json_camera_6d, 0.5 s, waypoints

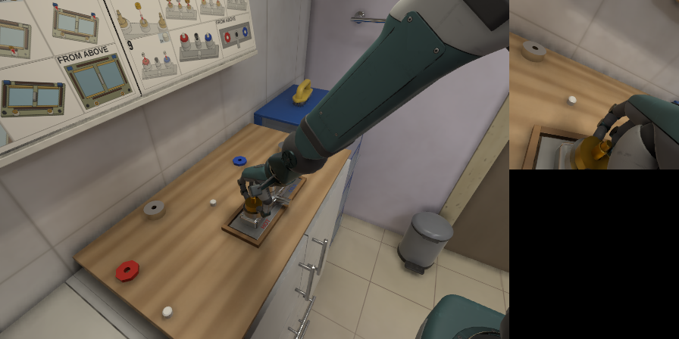R -4 86 618, -9 83 55, -49 -52 70, 22, tips 14 20 107, 20 70 108, 7 44 70. Base. Camera 553, -2 -80 -61
{"arm": {"position": [-0.004, 0.086, 0.618], "rotation": [-0.868, 0.211, -0.450, -0.490, -0.518, 0.701], "gripper": 0.022, "thumb": [0.014, 0.020, 0.107], "index": [0.020, 0.070, 0.108], "middle": [0.007, 0.044, 0.070]}, "base": [0.000, 0.000, 0.000]}

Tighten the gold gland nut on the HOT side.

{"arm": {"position": [-0.007, 0.087, 0.618], "rotation": [-0.921, -0.121, -0.371, -0.235, -0.588, 0.774], "gripper": 0.006, "thumb": [0.020, 0.046, 0.097], "index": [0.021, 0.047, 0.095], "middle": [0.007, 0.044, 0.066]}, "base": [0.000, 0.000, 0.000]}
